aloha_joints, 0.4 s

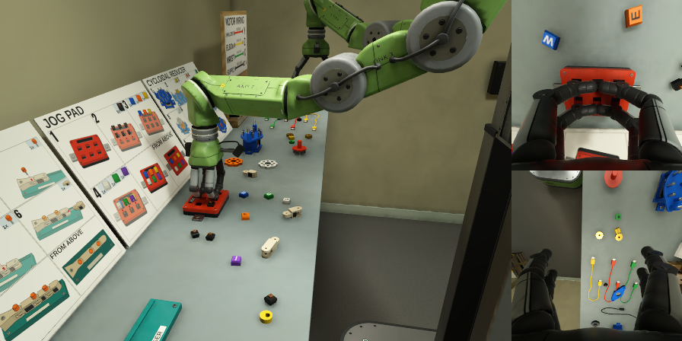R joints 47 -12 81 44 118 150 64, 376 -513 206, 0 0 -100, 99 12 0, 126, tips 18 -74 147, 18 74 147, -18 74 147, -18 -74 147. L joints -15 24 26 38 34 -107 -41, 589 63 27, 0 0 -100, -1 100 0, 0, tips 19 9 131, 18 -7 131, -18 -6 130, -18 6 130. Torso joints 793. Base. Camera 313 840 445, 18 -90 -40, -98 -20 -1
[-0.258, 0.416, 0.456, 0.668, 0.594, -1.866, -0.714, 0.00, 0.019, 0.009, 0.131, 0.018, -0.007, 0.131, -0.018, -0.006, 0.130, -0.018, 0.006, 0.130, 0.820, -0.201, 1.413, 0.772, 2.060, 2.623, 1.119, 1.00, 0.018, -0.074, 0.147, 0.018, 0.074, 0.147, -0.018, 0.074, 0.147, -0.018, -0.074, 0.147, 0.793, 0.000, 0.000, 0.000]

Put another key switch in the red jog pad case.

[-0.258, 0.432, 0.430, 0.656, 0.580, -1.836, -0.729, 0.00, 0.019, 0.000, 0.125, 0.018, 0.007, 0.121, -0.018, 0.005, 0.123, -0.018, -0.005, 0.123, 0.819, -0.198, 1.410, 0.770, 2.060, 2.622, 1.121, 1.00, 0.018, -0.074, 0.147, 0.018, 0.074, 0.147, -0.018, 0.074, 0.147, -0.018, -0.074, 0.147, 0.793, 0.000, 0.000, 0.000]
